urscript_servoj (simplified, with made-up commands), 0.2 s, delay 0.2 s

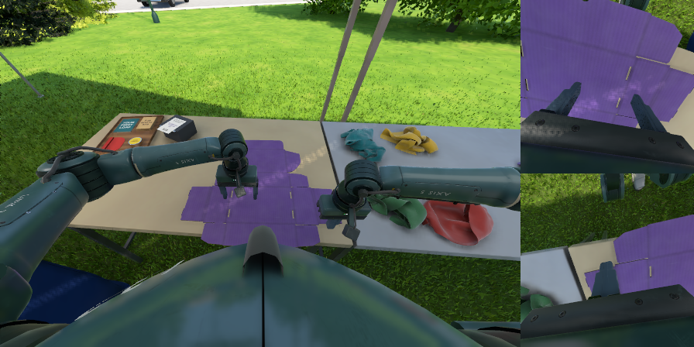R joints 78 56 -102 126 -109 77 -107, 334 -204 70, -1 0 -100, 0 100 0, 0. L joints 68 26 -84 98 -110 89 -109, 430 71 74, -1 0 -100, 1 100 0, 88. Torso joints 405. Base. Head 1 49. Camera 107 1 550, 66 1 -75, 1 -100 0
right: servoj([1.3543, 0.9774, -1.7857, 2.2027, -1.9040, 1.3366, -1.8639])
right: rq_move(255)
left: servoj([1.1915, 0.4569, -1.4709, 1.7128, -1.9119, 1.5528, -1.9077])
left: rq_move(51)
set_torso([0.405])
set_base([0.000, 0.000, 0.0000])
set_head([0.0111, 0.8501])

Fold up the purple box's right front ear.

right: servoj([1.2486, 0.9423, -1.8343, 2.1229, -2.0223, 1.2470, -1.8520])
left: servoj([1.1203, 0.3940, -1.5257, 1.5652, -1.9885, 1.4415, -1.9647])
